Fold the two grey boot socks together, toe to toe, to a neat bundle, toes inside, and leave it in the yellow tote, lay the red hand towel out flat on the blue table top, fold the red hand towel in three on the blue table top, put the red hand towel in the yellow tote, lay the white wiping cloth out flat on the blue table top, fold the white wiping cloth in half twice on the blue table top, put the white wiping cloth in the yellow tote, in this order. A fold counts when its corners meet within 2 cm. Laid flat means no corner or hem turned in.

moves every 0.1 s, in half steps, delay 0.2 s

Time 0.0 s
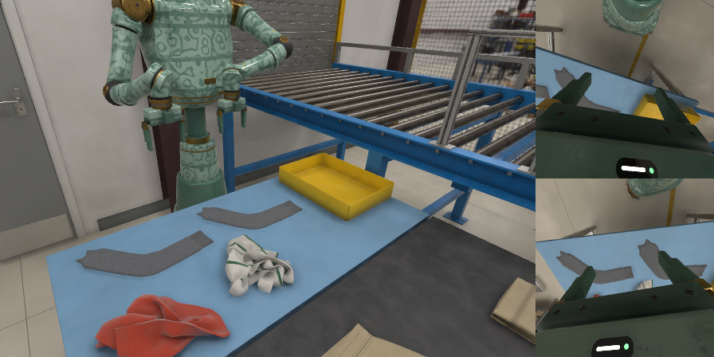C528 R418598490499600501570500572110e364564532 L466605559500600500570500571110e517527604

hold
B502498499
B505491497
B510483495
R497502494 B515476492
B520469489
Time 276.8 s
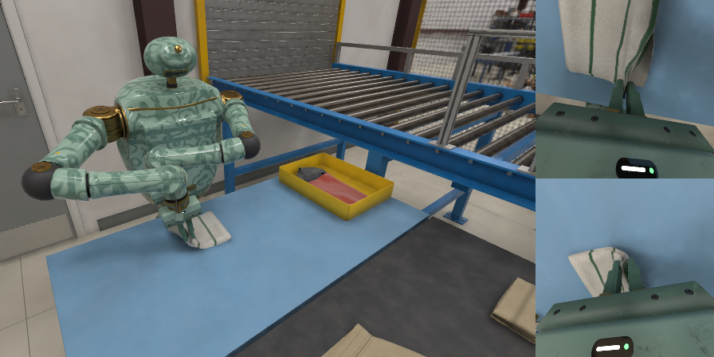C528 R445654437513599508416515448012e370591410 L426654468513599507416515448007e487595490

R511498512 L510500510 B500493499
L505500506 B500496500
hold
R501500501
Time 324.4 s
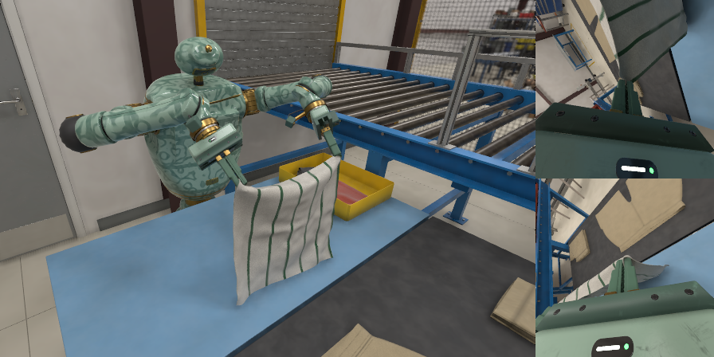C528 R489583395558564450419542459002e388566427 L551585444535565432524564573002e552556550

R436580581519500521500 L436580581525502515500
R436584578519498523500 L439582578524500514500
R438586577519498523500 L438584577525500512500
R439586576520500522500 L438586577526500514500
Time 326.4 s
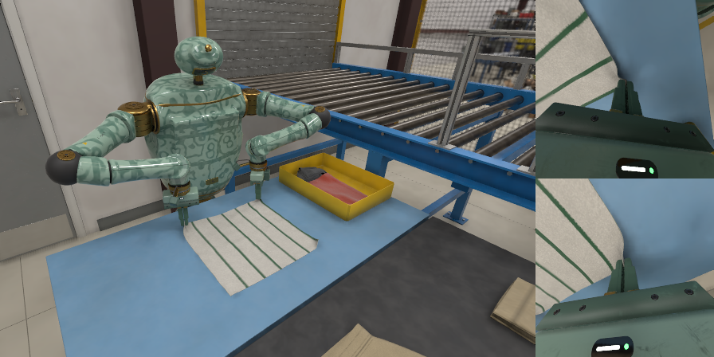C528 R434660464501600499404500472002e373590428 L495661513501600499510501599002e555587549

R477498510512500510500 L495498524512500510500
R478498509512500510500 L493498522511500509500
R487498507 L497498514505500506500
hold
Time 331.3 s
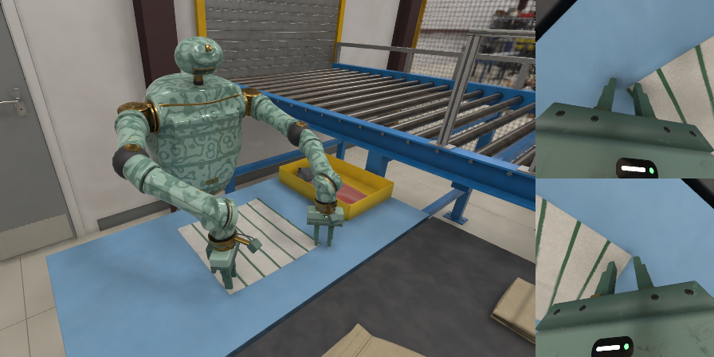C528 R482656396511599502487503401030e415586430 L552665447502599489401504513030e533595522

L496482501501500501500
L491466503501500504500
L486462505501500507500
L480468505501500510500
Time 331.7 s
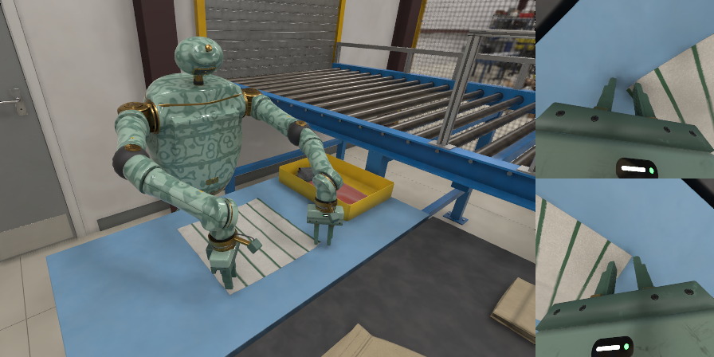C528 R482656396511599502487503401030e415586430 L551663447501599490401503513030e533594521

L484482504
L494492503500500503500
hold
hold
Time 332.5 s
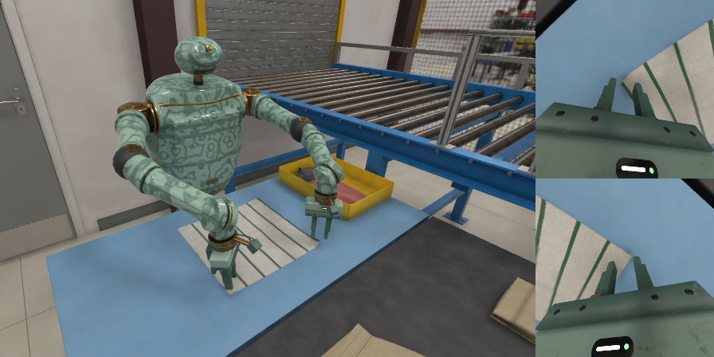C528 R482657395511599502488503401030e415586430 L548658447496599490401497513030e536591523

R503532497 L499530499
R500516500 L499516501
hold
R500512500 L500512500
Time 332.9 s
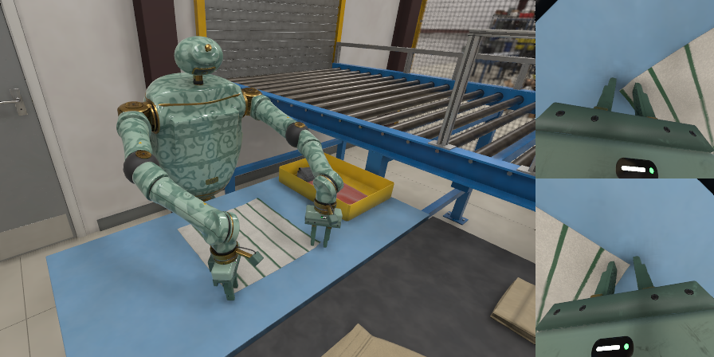C528 R483665394511599502488503401030e420592433 L548666447495599489401497513030e532595520

R499510501500500500490 L500510500503500500490
R500508503 L497508500
R499508501500500500489 L496508501500500500490
R498506504 L494506500
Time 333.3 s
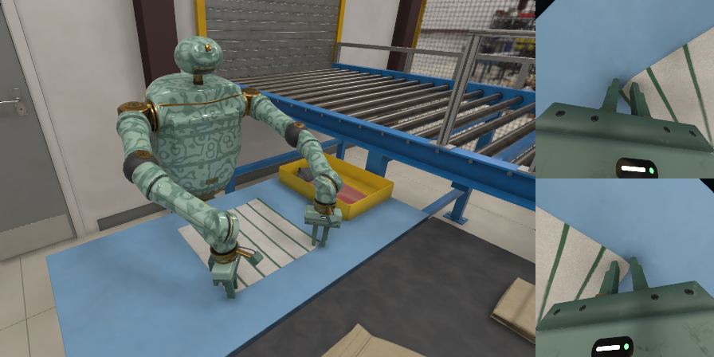C528 R483664395511599502488504401020e420592433 L548666447495599490401496513020e531595520

R498506504501500501495 L496506501500500503495
R498506507501500501495 L494506503500500503495
L496506504
R498506504 L497506503
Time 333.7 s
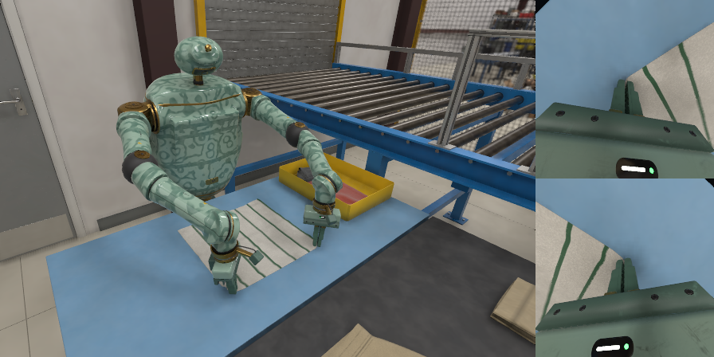C528 R483664396511599504488505401002e419592432 L547665447493599490401495513003e532595521

L499506501
hold
hold
R491482508 L493482510
R485458516 L487458518
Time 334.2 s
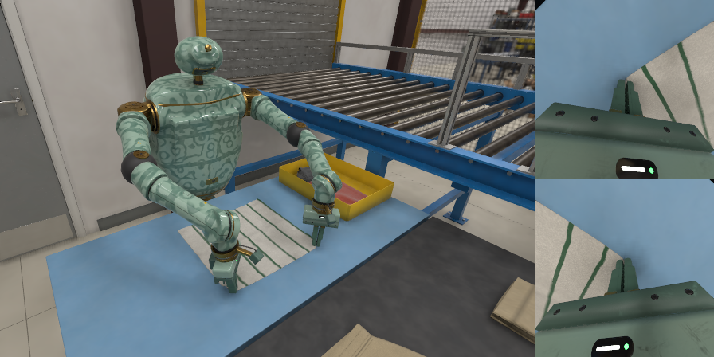C528 R483664396511599503488505401002e419591432 L546665447493599490401495513003e533595521

R484442518 L486442521
R485444519 L486444521
R491466511 L491466511
hold
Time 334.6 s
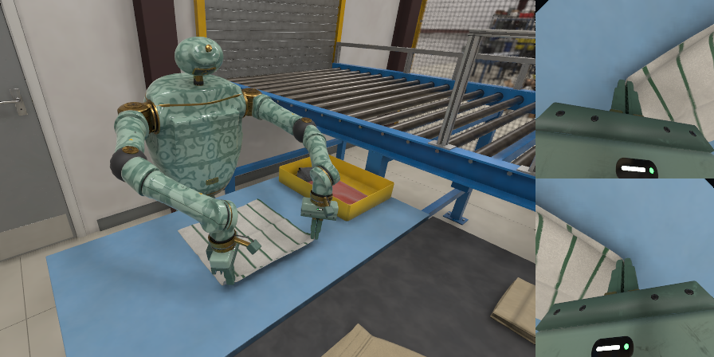C528 R481657399511599503488505401002e412586429 L544658450494599490401495513002e539591526

L499500501
hold
hold
hold
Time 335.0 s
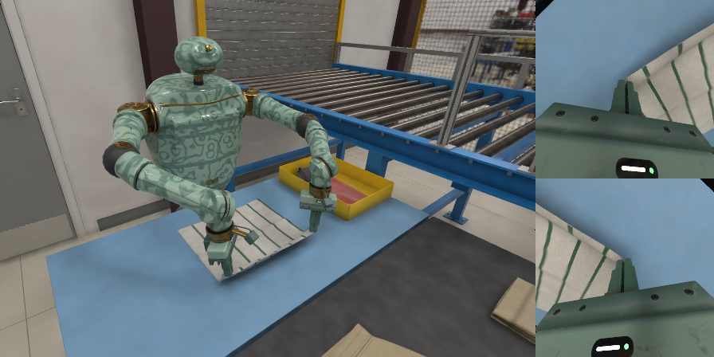C528 R480653400511599504488505401002e410584428 L543654451493599490401495513002e541589528

R499500501
R491492508500494500500 L494490508501506499500
R475464529499476501500 L475464529503524497500
R456438549498458504500 L458438549503540497500
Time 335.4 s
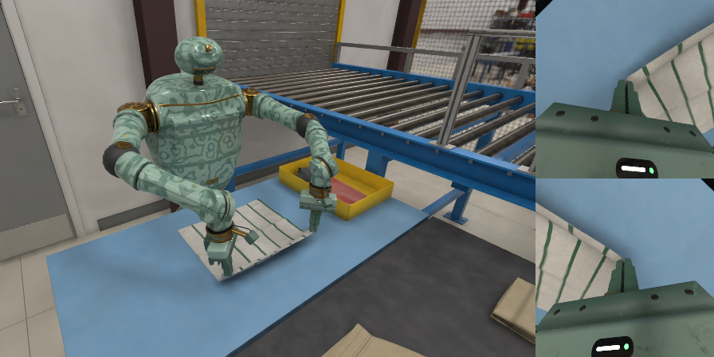C528 R480653401511599504489505401002e410584428 L543654451493599490401495513002e541589528

R442420564498446504500 L447422566503554497500
R436414573500442506500 L442414573506560497500
R435412574501438507500 L438412574507562499500
R432422577503436506500 L435420577506564500500
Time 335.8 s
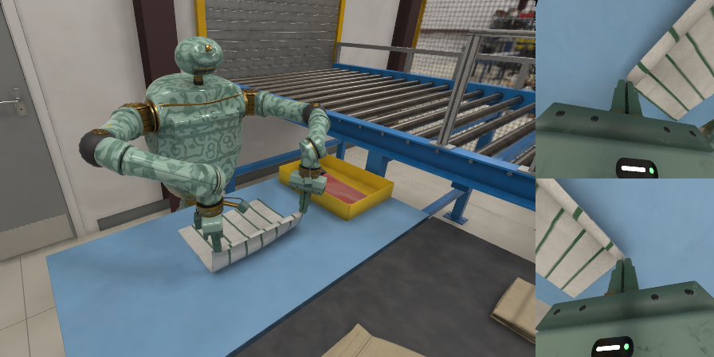C528 R470638412508600504522503403002e399575426 L533640462493600494411497545002e548580536

R426448585503430506500 L432446585507570502500
R422482589504426507500 L427484589508576503500
R427532584507430507500 L433534584508572503500
R433572575508434506500 L440572577507564505500
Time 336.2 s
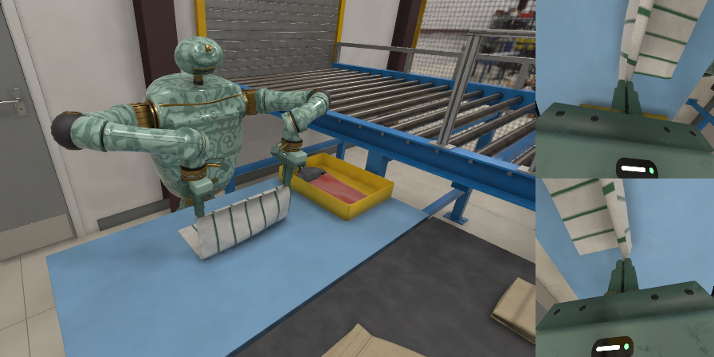C528 R455625430502600506567504426002e384564427 L519625480493600500445496583002e552568544

R438590571508438503500 L443590571505560506500
R441590568508444503500 L445590567505558506500
R448576559507452502500 L453578558505548506500
R462558544504464502500 L464558544503536506500
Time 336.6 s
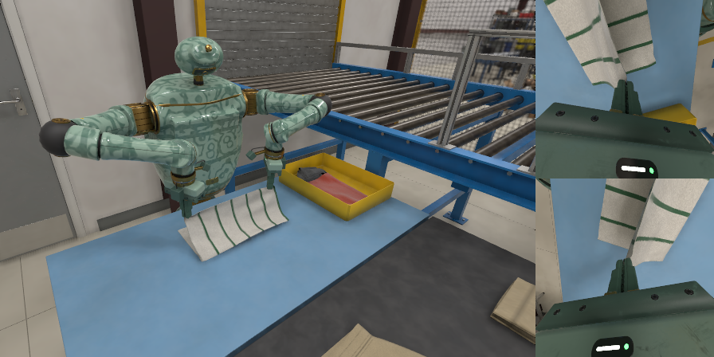C528 R441640446495599510594508467002e376569428 L505641496492599508491491599002e554573547

R481528523503482500500 L481530523
R494506508 L494508508500506500500
R499500501
hold
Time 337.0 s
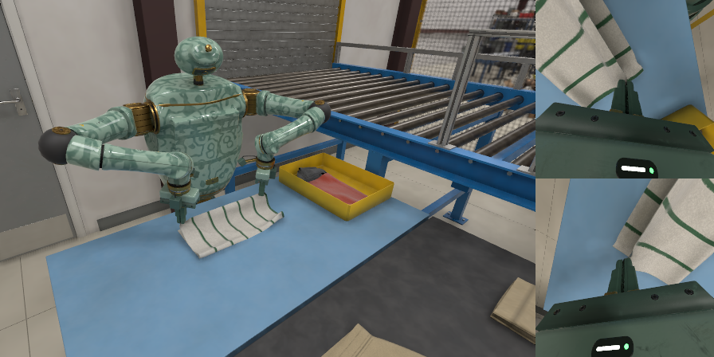C528 R435650454492599511599509488002e373575427 L499651503491599511512490599002e554580546

hold
hold
R495512507 L494512508
R492526512499500501500 L487526515500498500500
R489532518 L482534519
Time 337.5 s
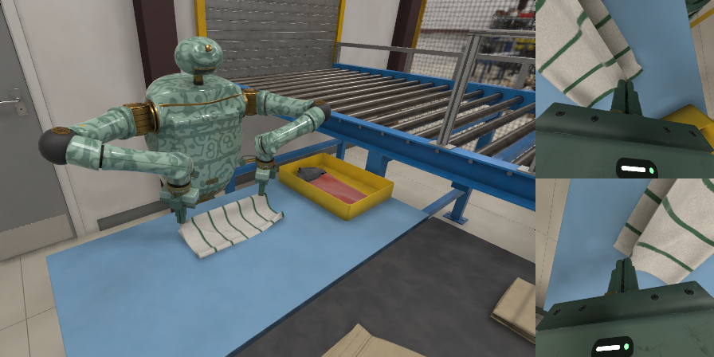C528 R435651454492599511599509488002e373575427 L499651504492599511513490599002e554580546

R489534521 L482536519
R491530519 L481532518
R492524515501500501518 L485526516500500500518
R488512508 L494514517
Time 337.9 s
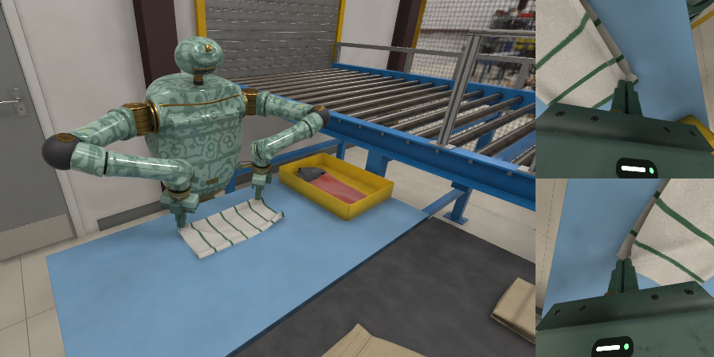C528 R433658458491599511599510488002e374578427 L495659508491599511512490599002e554585546

R484502504500500500514 L499502517500500500531
R484496504 L501496516
R487496504 L501496513
R493498501 L501498507
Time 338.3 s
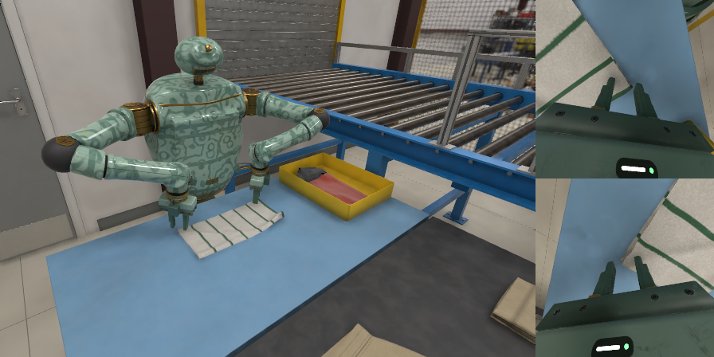C528 R430661460491599511599511488034e373580427 L493662511491599511512490599034e554587546

hold
hold
R515466505499512501500 L500466500500488500500
R538438509494530503500e536470494 L500436500500470497500
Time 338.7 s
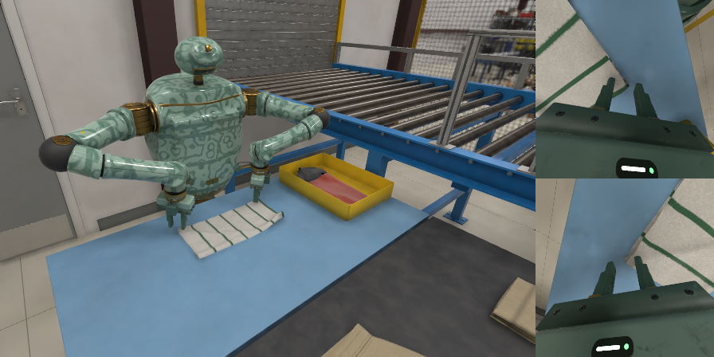C528 R429660460491599511599510488034e372580428 L494661512491599511512490599034e554587548

R576454520490556504500e583482489 L501452501502444493500e507494513
R611482528487582507500 L503482500502418490500
R628496529487594507500 L504496499502406490500
R630498532486596502500 L501496499500404492500
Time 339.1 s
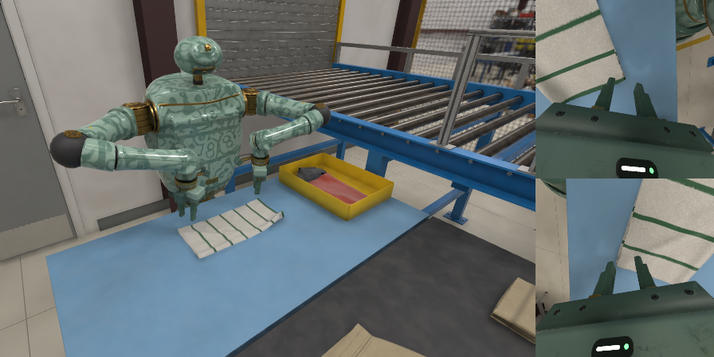C528 R441651463491599508589511457034e381576426 L494652512492599509480489597034e555584550

R627496535484596501500 L500496500500404492500
R629496533486596499500 L503496500502404493500
R630498532487596498500 L503498500500406494500
R630498532487596498500 L501498499499406496500
